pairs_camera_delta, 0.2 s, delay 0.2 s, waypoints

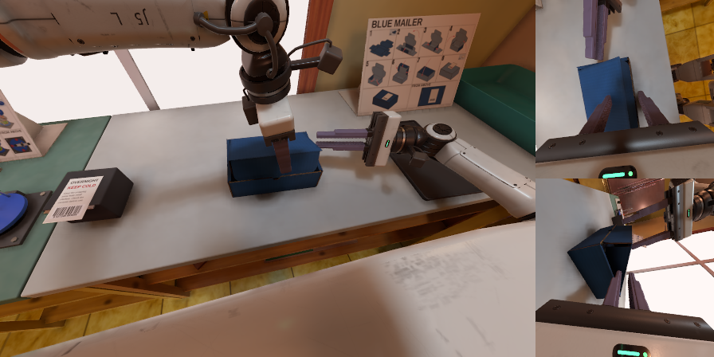R 141 -103 474, -98 -4 19, -7 -84 -54, 16. L 34 -54 408, 19 46 87, 14 86 -49, 62. Base. Head -14 54. Camera 429, 0 -59 -81

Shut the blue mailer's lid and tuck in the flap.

R: position x=+15 y=-1 z=+0 rotation rx=-0.1 ry=-0.2 rz=+0.0 | L: position x=+1 y=-1 z=+1 rotation rx=-0.4 ry=-0.2 rz=+0.0 | base forward=+0 left=+0 turn_left=+0.1 | head pan=-0.1 tilt=+0.0
